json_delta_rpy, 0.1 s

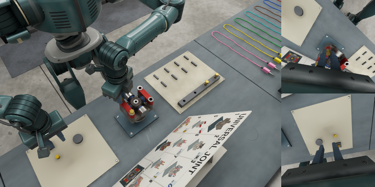R 429 -291 117, 1 0 -100, 0 -100 0, 27. L 445 -41 154, 1 2 -100, -40 92 1, 14. Base. Camera 761 -211 716, -43 35 -83, 62 78 1

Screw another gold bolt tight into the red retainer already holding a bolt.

{"left": {"position": {"x": 0.1, "y": 0.0, "z": -0.5}, "rotation": {"roll": 0.1, "pitch": 0.2, "yaw": -10.8}, "grip": 0.10}}
